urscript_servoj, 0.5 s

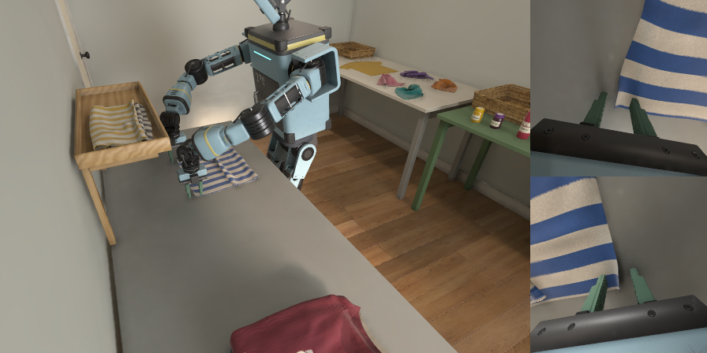R joints 83 14 -110 62 88 -63 -40, 517 -113 813, 0 -1 -100, 100 1 0, 40. L joints 82 27 -107 69 86 -62 -46, 515 206 813, 0 -1 -100, -100 0 0, 39. Torso joints 515. Base. Camera 715 1285 1611, -36 -75 -56, -90 44 0
servoj([1.4552, 0.2405, -1.9170, 1.0745, 1.5298, -1.1072, -0.6966]) # right
rq_move(162) # right
servoj([1.4379, 0.4763, -1.8637, 1.1979, 1.4939, -1.0874, -0.7965]) # left
rq_move(164) # left
set_torso([0.515])
set_base([0.000, 0.000, 0.0000])

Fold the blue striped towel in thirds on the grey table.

servoj([1.4572, 0.2498, -1.9158, 1.0890, 1.5250, -1.0993, -0.6915]) # right
rq_move(187) # right
servoj([1.4433, 0.4799, -1.8688, 1.2132, 1.4808, -1.0885, -0.7791]) # left
rq_move(190) # left
set_torso([0.513])
set_base([0.000, 0.000, -0.0001])
